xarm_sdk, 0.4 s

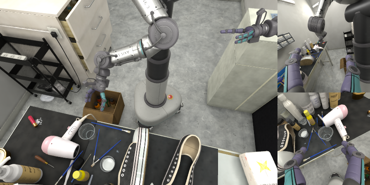R 176 -419 144, 41 -62 -67, -90 -40 -17, 69, tips 0 -41 96, 8 40 97, -8 40 97. L 278 85 298, -41 -91 -7, -81 40 -43, 83, tips 0 50 96, 8 -49 97, -8 -49 97. Camera 513 -391 689, -46 22 -86, 51 86 -5
right.set_servo_cartesian([176.2, -419.0, 144.4, -165.5, -45.8, -76.3])
right.set_gripper_position(709)
right.move_thumb(0.0, -40.7, 96.3)
right.move_index(7.6, 40.1, 96.8)
right.move_middle(-7.6, 40.1, 96.8)
left.set_servo_cartesian([278.3, 85.5, 297.8, -99.3, -64.3, 164.0])
left.set_gripper_position(850)
left.move_thumb(0.0, 50.0, 96.0)
left.move_index(7.6, -49.4, 96.7)
left.move_middle(-7.6, -49.4, 96.7)

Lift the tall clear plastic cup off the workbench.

right.set_servo_cartesian([172.3, -444.3, 112.8, -174.6, -51.7, -54.0])
right.set_gripper_position(714)
right.move_thumb(0.0, -41.5, 96.1)
right.move_index(7.6, 40.3, 96.8)
right.move_middle(-7.6, 40.3, 96.8)
left.set_servo_cartesian([278.3, 85.4, 297.7, -99.3, -64.3, 164.0])
